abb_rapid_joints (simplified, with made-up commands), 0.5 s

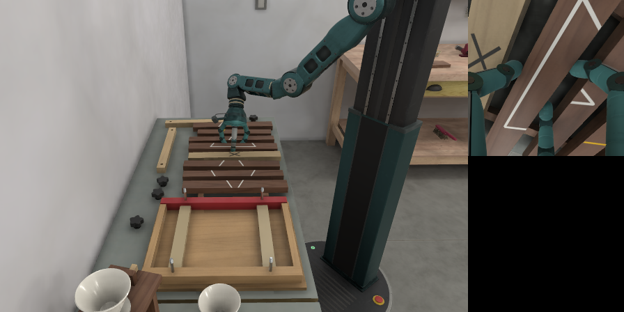R joints 74 32 53 38 -107 55, 277 -388 38, 11 1 -99, -59 -80 -7, 62, tips 0 -39 153, 34 20 153, -34 20 153. Torso joints 811. Base. Camera 1008 629 739, -50 -69 -52, -81 59 -1
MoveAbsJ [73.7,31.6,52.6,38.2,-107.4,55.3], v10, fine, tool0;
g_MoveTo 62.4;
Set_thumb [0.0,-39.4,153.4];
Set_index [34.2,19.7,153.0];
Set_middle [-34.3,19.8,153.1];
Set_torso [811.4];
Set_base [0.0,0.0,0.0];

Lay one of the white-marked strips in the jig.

MoveAbsJ [73.7,31.6,52.5,38.2,-107.3,55.3], v10, fine, tool0;
g_MoveTo 41.4;
Set_thumb [0.0,-21.8,147.4];
Set_index [13.6,8.2,145.2];
Set_middle [-13.7,7.3,145.5];
Set_base [-0.3,0.0,0.0];
